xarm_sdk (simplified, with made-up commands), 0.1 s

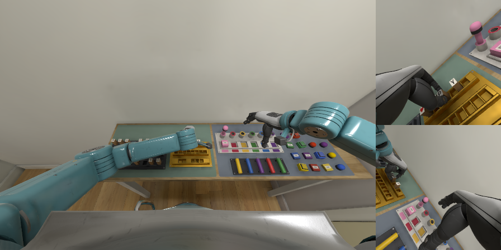R 399 -272 202, 0 -1 -100, 96 30 0, 96, tips 15 -12 123, 21 106 124, 4 106 125. L 446 -12 52, 0 -1 -100, -100 -1 0, 3, tips 16 -33 124, 16 -59 126, 7 -45 63. Base. Head 0 53. Camera 115 0 625, 61 0 -80, 0 -100 0
right.set_servo_cartesian([398.6, -271.9, 201.6, 179.9, 0.3, 107.2])
right.set_gripper_position(850)
right.move_thumb(15.0, -12.0, 123.1)
right.move_index(21.2, 105.6, 124.3)
right.move_middle(4.0, 106.3, 125.3)
left.set_servo_cartesian([445.5, -11.8, 52.2, -180.0, -0.3, -89.6])
left.set_gripper_position(31)
left.move_thumb(15.5, -33.3, 124.2)
left.move_index(15.6, -58.8, 125.6)
left.move_middle(6.8, -44.7, 62.7)
base.move(0.0, 0.0, 0.0)
head.move(0.1, 52.7)

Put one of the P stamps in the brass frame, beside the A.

right.set_servo_cartesian([398.7, -271.9, 201.7, 179.9, 0.3, 107.2])
left.set_servo_cartesian([445.5, -11.8, 51.2, -180.0, -0.4, -89.6])
left.set_gripper_position(0)
left.move_thumb(15.5, -36.8, 123.2)
left.move_index(16.1, -55.3, 124.6)
left.move_middle(6.8, -44.8, 62.7)
